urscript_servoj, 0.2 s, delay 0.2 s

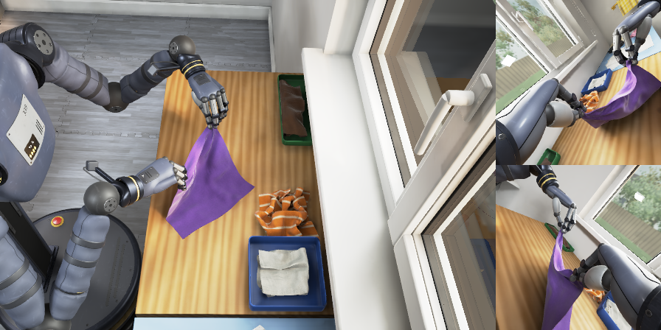R joints 21 27 -34 139 25 -68 18, 444 -23 901, 39 33 -86, 65 56 51, 0, tips 11 52 122, 21 42 123, 0 56 127, -11 43 119, -27 49 110. L joints 24 20 4 113 -107 83 147, 528 152 920, 27 -46 -85, -44 72 -53, 0, tips 13 -46 123, 22 -51 126, 9 -54 128, -11 -43 120, -28 -49 109. Torso joints 590. Base. Camera 577 -668 1846, 4 59 -80, 100 0 5
servoj([0.3675, 0.4762, -0.5868, 2.4315, 0.4377, -1.1875, 0.3197]) # right
rq_move(255) # right
set_thumb([0.011, 0.052, 0.122]) # right
set_index([0.021, 0.042, 0.123]) # right
set_middle([0.000, 0.056, 0.127]) # right
set_ring([-0.011, 0.043, 0.119]) # right
set_little([-0.027, 0.049, 0.110]) # right
servoj([0.4235, 0.3441, 0.0716, 1.9655, -1.8722, 1.4459, 2.5589]) # left
rq_move(255) # left
set_thumb([0.013, -0.046, 0.123]) # left
set_index([0.022, -0.051, 0.126]) # left
set_middle([0.009, -0.054, 0.128]) # left
set_ring([-0.011, -0.043, 0.120]) # left
set_little([-0.028, -0.049, 0.109]) # left
set_torso([0.590])
set_base([0.000, 0.000, 0.0000])

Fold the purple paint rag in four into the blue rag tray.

servoj([0.6136, 0.5639, -0.4759, 2.3353, 0.8749, -1.2526, 0.2277]) # right
set_thumb([0.020, 0.083, 0.103]) # right
set_index([0.018, 0.026, 0.114]) # right
set_middle([0.005, 0.040, 0.119]) # right
set_ring([-0.012, 0.043, 0.119]) # right
set_little([-0.027, 0.050, 0.110]) # right
servoj([0.5131, 0.3705, 0.0493, 2.1000, -1.9653, 1.5141, 2.8132]) # left
set_thumb([0.020, -0.081, 0.102]) # left
set_index([0.018, -0.027, 0.114]) # left
set_middle([0.005, -0.038, 0.119]) # left
set_base([0.000, 0.000, 0.0006])
